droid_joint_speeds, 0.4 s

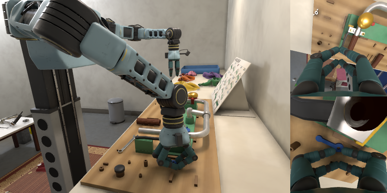R joints 83 31 -123 83 -100 57 -148, 494 -216 9, 6 -12 -99, 89 45 -1, 11, tips 19 -13 108, 19 13 108, -19 6 108, -19 -6 108. L joints 78 84 -84 114 -93 85 -45, 404 367 205, 0 0 -100, 25 -97 0, 0, tips 19 8 131, 19 -5 130, -19 -6 130, -19 7 131. Torso joints 749. Base. Camera 564 -675 364, -30 92 -26, 95 30 -6

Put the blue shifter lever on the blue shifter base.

[0.07, 0.05, 0.01, 0.09, 0.01, 0.05, 0.02, 1.00, 0.000, 0.000, 0.000, 0.000, 0.004, 0.002, 0.000, 0.004, 0.002, 0.000, -0.004, 0.002, 0.00, 0.00, 0.00, 0.00, 0.00, 0.00, 0.00, 1.00, 0.000, 0.000, 0.000, 0.000, 0.000, 0.000, 0.000, 0.000, 0.000, 0.000, 0.000, 0.000, 0.000, 0.000, 0.000, 0.000]
